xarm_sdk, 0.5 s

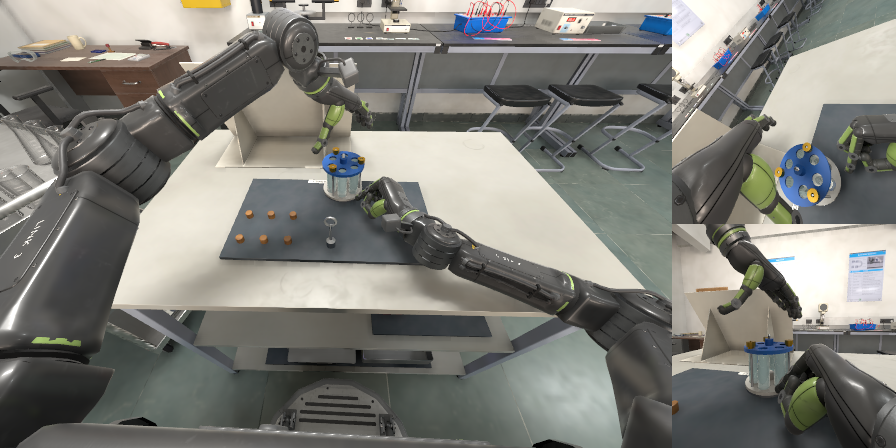R 533 -38 891, 48 66 -58, 84 -14 53, 0, tips 21 44 81, 17 46 124, 6 43 74, -10 41 66, -22 39 60. L 599 5 1001, -1 -1 -100, -74 67 0, 96, tips 13 37 106, 22 -129 109, 3 -130 109, -12 -130 105, -30 -124 85. Base. Head 2 48. Camera 102 2 1275, 67 3 -74, 4 -100 0
right.set_servo_cartesian([532.8, -37.8, 890.6, 137.4, -38.2, 110.4])
right.set_gripper_position(0)
right.move_thumb(21.2, 44.1, 80.5)
right.move_index(17.4, 46.4, 124.0)
right.move_middle(6.1, 43.3, 74.0)
right.move_ring(-9.9, 40.6, 65.8)
right.move_little(-22.3, 38.6, 60.0)
left.set_servo_cartesian([598.8, 4.7, 1001.1, -180.0, -0.5, -131.9])
left.set_gripper_position(850)
left.move_thumb(13.2, 36.6, 106.1)
left.move_index(21.6, -129.3, 108.9)
left.move_middle(3.5, -130.2, 108.9)
left.move_ring(-12.2, -130.3, 104.9)
left.move_little(-30.2, -123.6, 85.3)
base.move(0.0, 0.0, 0.0)
head.move(2.3, 48.0)

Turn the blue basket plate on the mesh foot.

right.set_servo_cartesian([532.9, -37.9, 890.6, 137.5, -38.2, 110.2])
right.set_gripper_position(2)
right.move_thumb(21.2, 44.6, 80.5)
right.move_index(16.7, 48.3, 125.0)
right.move_middle(6.1, 43.3, 73.9)
right.move_ring(-10.0, 39.8, 66.3)
right.move_little(-22.2, 38.7, 60.6)
left.set_servo_cartesian([599.3, 3.0, 982.0, -180.0, -0.5, -131.9])
left.move_thumb(15.0, 26.9, 114.3)
left.move_index(20.9, -115.0, 118.2)
left.move_middle(4.2, -118.1, 117.4)
left.move_ring(-12.2, -116.9, 115.9)
left.move_little(-28.6, -113.6, 95.8)
base.move(0.1, -0.1, 0.0)
